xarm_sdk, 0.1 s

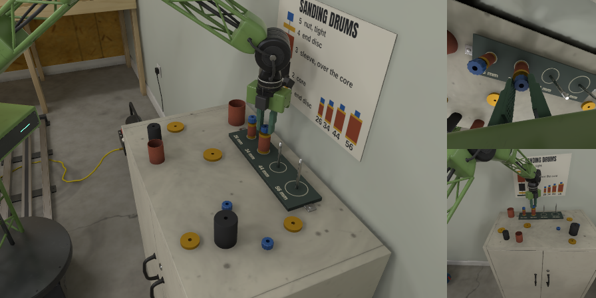R 1021 76 80, 0 0 -100, 91 -41 0, 25. Base. Camera 1049 -810 656, -13 80 -59, 98 17 1
arm.set_servo_cartesian([1020.5, 75.6, 80.1, 180.0, -0.1, 66.0])
arm.set_gripper_position(203)
base.move(0.0, 0.0, 0.0)

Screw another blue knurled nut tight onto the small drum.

arm.set_servo_cartesian([1020.7, 75.7, 80.3, 180.0, -0.1, 64.5])
arm.set_gripper_position(133)
